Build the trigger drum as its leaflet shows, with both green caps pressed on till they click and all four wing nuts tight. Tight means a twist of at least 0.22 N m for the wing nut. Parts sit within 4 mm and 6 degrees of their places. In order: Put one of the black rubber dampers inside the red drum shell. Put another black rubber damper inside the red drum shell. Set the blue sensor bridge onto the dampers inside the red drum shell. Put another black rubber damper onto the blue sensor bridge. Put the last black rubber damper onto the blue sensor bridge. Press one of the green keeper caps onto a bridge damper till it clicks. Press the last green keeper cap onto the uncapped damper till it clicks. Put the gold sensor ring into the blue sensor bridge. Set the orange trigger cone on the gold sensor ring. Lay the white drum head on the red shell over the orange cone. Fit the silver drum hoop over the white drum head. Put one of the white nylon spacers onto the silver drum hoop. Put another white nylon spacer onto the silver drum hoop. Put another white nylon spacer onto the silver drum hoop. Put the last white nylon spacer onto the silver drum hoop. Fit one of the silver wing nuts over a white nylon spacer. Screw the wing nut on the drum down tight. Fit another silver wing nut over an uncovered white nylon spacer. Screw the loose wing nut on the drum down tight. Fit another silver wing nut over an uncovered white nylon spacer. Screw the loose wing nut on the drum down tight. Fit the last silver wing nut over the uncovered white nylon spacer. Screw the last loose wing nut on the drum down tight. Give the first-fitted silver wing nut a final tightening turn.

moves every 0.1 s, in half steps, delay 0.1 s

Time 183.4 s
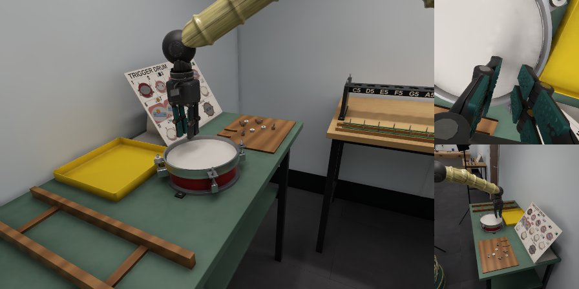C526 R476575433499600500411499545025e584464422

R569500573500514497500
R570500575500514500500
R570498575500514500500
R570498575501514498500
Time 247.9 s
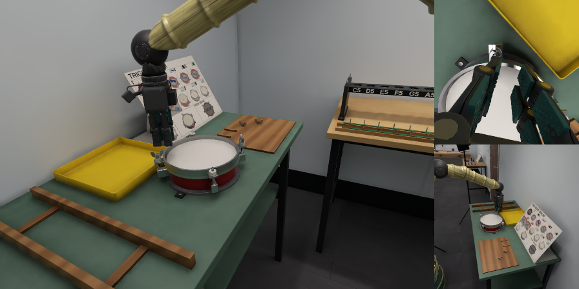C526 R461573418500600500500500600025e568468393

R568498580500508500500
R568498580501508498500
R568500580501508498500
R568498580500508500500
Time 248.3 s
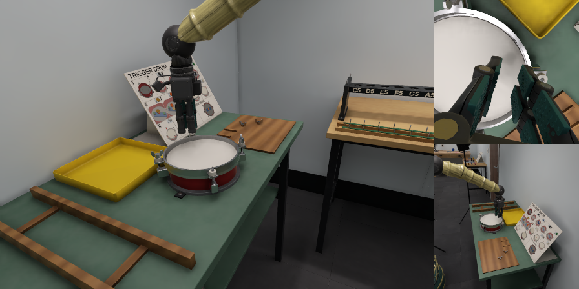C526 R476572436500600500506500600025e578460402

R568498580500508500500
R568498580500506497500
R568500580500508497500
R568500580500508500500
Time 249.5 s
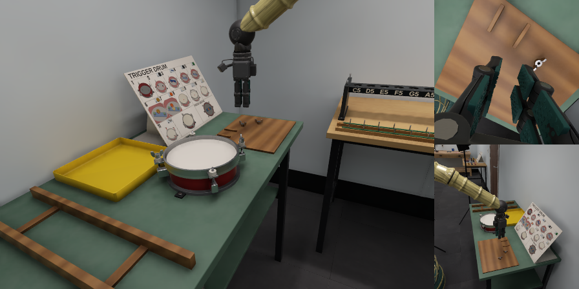C526 R521572489500600500523500597025e606451431

R568510578500508500500
R563524576501508498500
R548546558
R529562536
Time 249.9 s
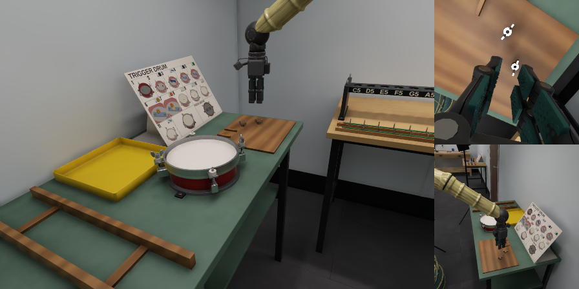C526 R535576506500600500528500596025e614453440

R514564517
R506552505
R501534498
R500514497
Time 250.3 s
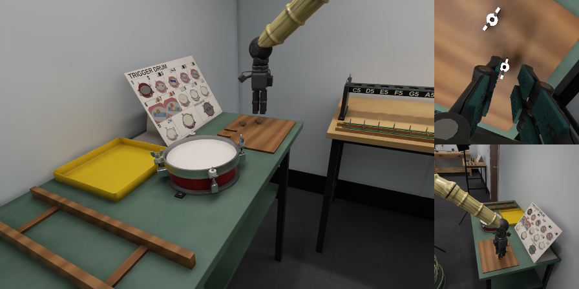C526 R539589509500600500528500596025e613459446

R500504497
hold
hold
hold
R498512499
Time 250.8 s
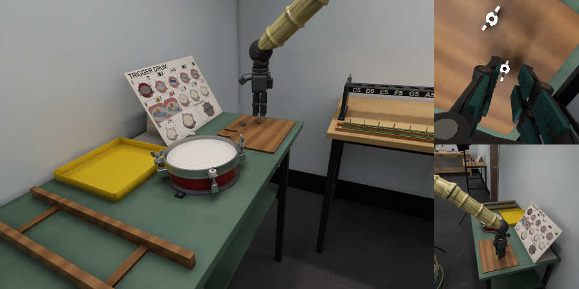C526 R539590509500600500528500596025e612460446

R498526496
R498538496500498500500
R497538497
R498530499
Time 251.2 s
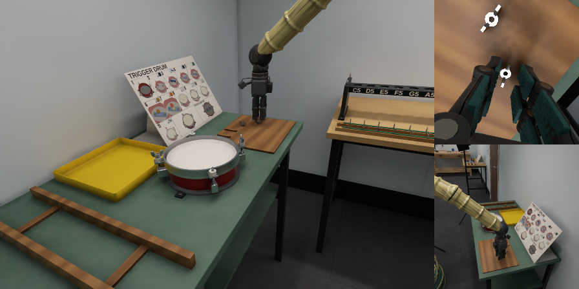C526 R538595509500600500528500596025e610462447

R500518497
R500508497
hold
hold
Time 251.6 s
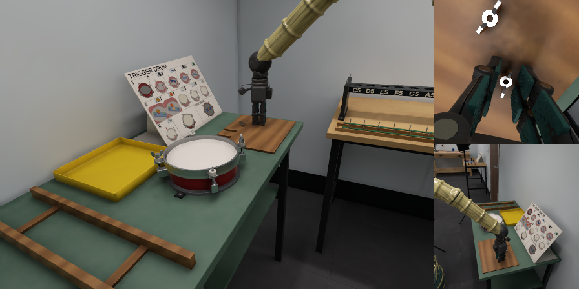C526 R538600509500600500527500596025e609464448

R500498500500500500476
hold
hold
hold
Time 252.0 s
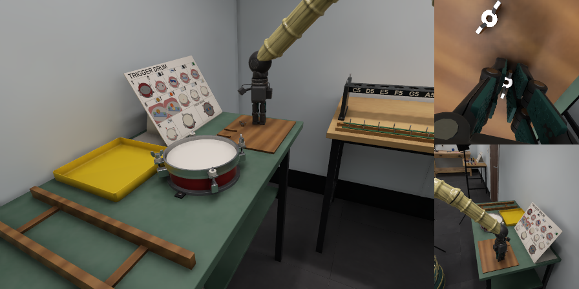C526 R538600509500600500527500596010e609464448

hold
hold
R500482497
R500458497
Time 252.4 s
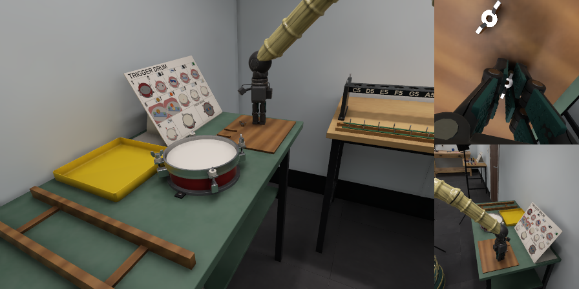C526 R538600509500600500527500596010e609464448

R500430497502496501500
R501410498500492500500
R498398496500490500500
R495400488500488500500e536458481
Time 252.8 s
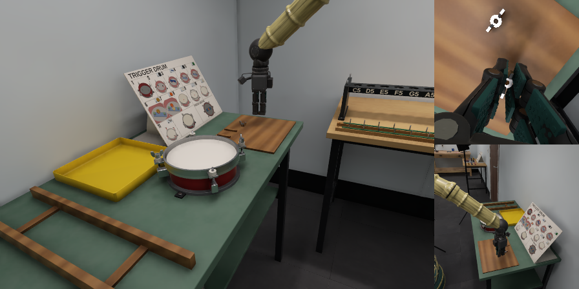C526 R538586508500600500524500597009e614458445

R486418458498488499500e524460473
R475442431498488499500e507462461
R467468413501488498500e493468454
R462486403501488498500
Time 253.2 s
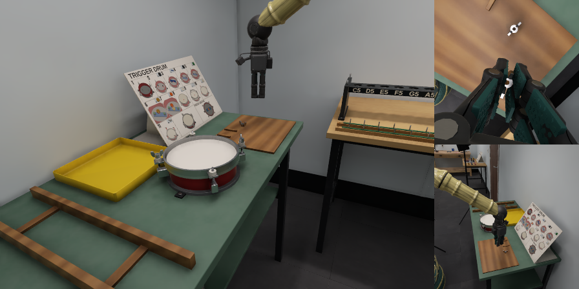C526 R535569500500600500516500599009e619448439

R464496402500490500500
R464498402497490500500
R464498402497488500500
R464500402500488500500
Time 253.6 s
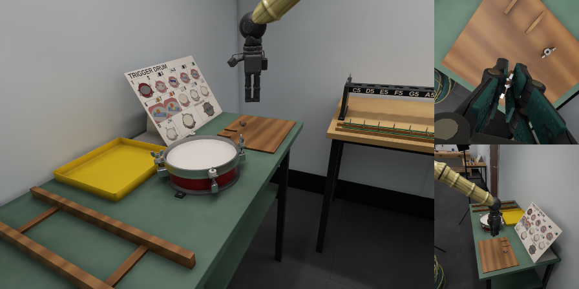C526 R527567479500600500507500600009e615443428

R464500402500488500500
R464500402500488500500
R464500405499488502500
R464500402497488500500
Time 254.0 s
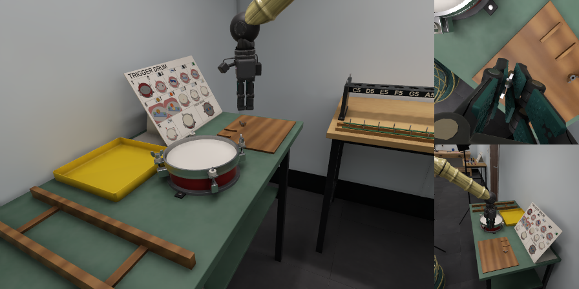C526 R518567458500600501498499600009e610440418

R464498402498488499500
R464498402500488500500
R464500402499488502500
R464500402499488502500
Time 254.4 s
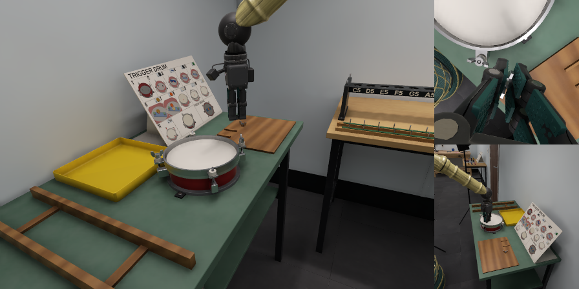C526 R510567437500600501489499599009e604439408

R462500403500488500500
R464500402500488500500
R464500402500490500500
R464500405497490500500
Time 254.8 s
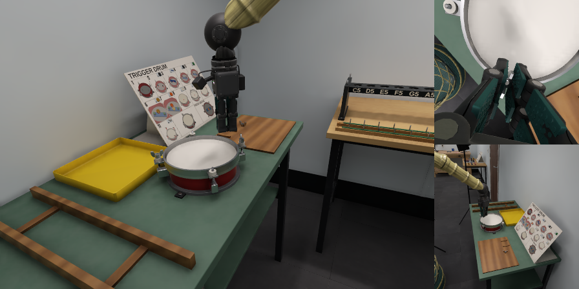C526 R502567415500600501480499598009e599439397

R464504405497490500500
R466508412500490500500
R476516436
R488522463499498502500
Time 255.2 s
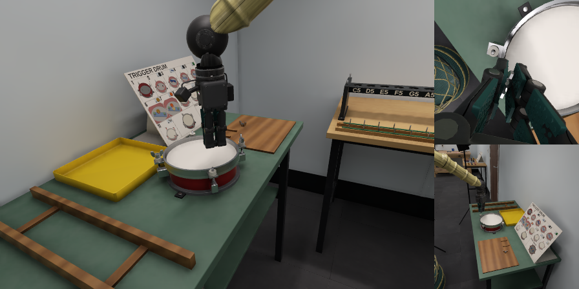C526 R494568395500600501473500596009e592441387

R495522488
R498516499
hold
hold
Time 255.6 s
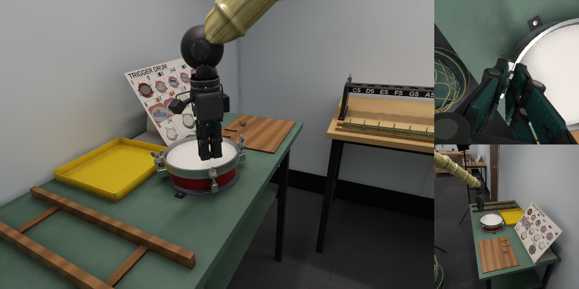C526 R492572390500600500472500596009e589443385

hold
R502500501
hold
hold
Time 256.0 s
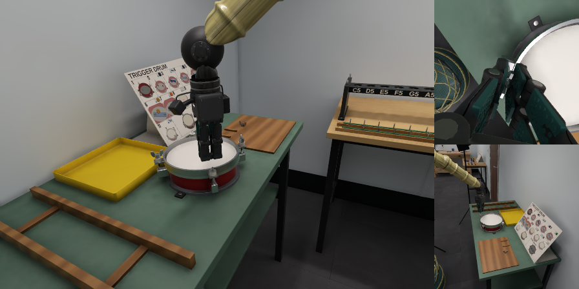C526 R492572390500600500472500596009e589443385

R503514497
R504530495
R503530497
R501518498
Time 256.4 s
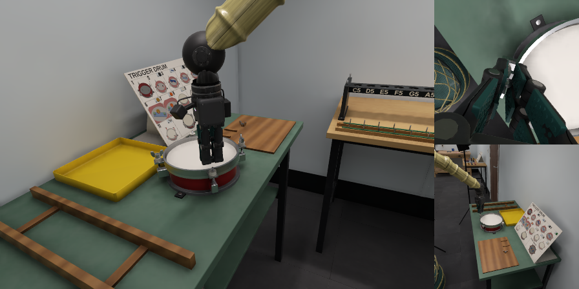C526 R492576390500600500472500596009e588444385

R501514498
R501516498
R500516500
R500512500500508500500
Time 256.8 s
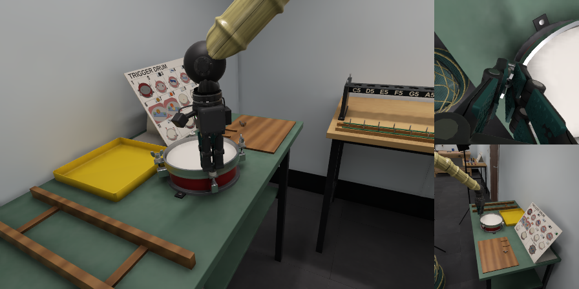C526 R493580390500600500472500596009e586445385

R500506500500546500500
R500508500500586500500
R500508500500598500500
R500506500501596498500e489504437
